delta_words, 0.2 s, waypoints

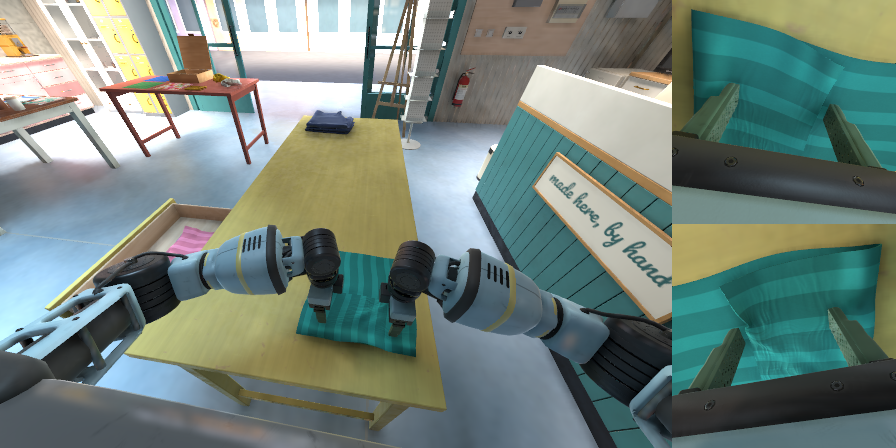R 143 546 259, 1 100 4, -15 4 -99, 84. L -28 546 292, 1 100 4, 14 -4 99, 85. Base. Head 9 43. Camera 1369, 0 68 73, 100 0 0

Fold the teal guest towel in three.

R right 4 up 15 away 12 tipnear 1 close 21 L up 15 away 13 tipaway 0 close 24 B500500500
